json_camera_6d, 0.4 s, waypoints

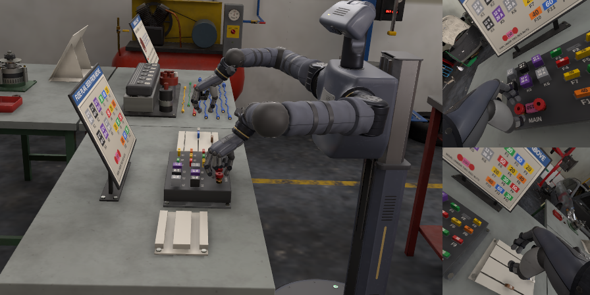R -62 -145 2019, -5 94 35, -100 -3 -5, 23, tips 14 28 124, 24 66 125, 6 65 125, -10 40 66, -22 39 60. L -6 79 1706, -5 93 36, 95 -7 31, 30, tips 15 -24 124, 23 -69 125, 6 -69 125, -10 -40 66, -21 -40 59. Base. Camera 1554, 5 -94 -35
{"right": {"position": [-0.062, -0.145, 2.019], "rotation": [0.037, 0.348, -0.937, -0.998, -0.030, -0.050], "gripper": 0.023, "thumb": [0.014, 0.028, 0.124], "index": [0.024, 0.066, 0.125], "middle": [0.006, 0.065, 0.125], "ring": [-0.010, 0.040, 0.066], "little": [-0.022, 0.039, 0.060]}, "left": {"position": [-0.006, 0.079, 1.706], "rotation": [-0.320, -0.355, 0.879, 0.946, -0.073, 0.315], "gripper": 0.030, "thumb": [0.015, -0.024, 0.124], "index": [0.023, -0.069, 0.125], "middle": [0.006, -0.069, 0.125], "ring": [-0.010, -0.040, 0.066], "little": [-0.021, -0.040, 0.059]}, "base": [0.000, 0.000, 0.000]}

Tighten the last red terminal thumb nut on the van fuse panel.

{"right": {"position": [-0.062, -0.145, 2.019], "rotation": [0.037, 0.348, -0.937, -0.998, -0.029, -0.050], "gripper": 0.023, "thumb": [0.015, 0.028, 0.124], "index": [0.024, 0.066, 0.125], "middle": [0.006, 0.065, 0.125], "ring": [-0.010, 0.040, 0.066], "little": [-0.022, 0.039, 0.059]}, "left": {"position": [-0.005, 0.080, 1.707], "rotation": [-0.925, -0.172, 0.340, 0.378, -0.310, 0.872], "gripper": 0.027, "thumb": [0.015, -0.027, 0.124], "index": [0.023, -0.068, 0.125], "middle": [0.006, -0.067, 0.125], "ring": [-0.010, -0.040, 0.066], "little": [-0.021, -0.039, 0.060]}, "base": [0.000, 0.000, 0.000]}
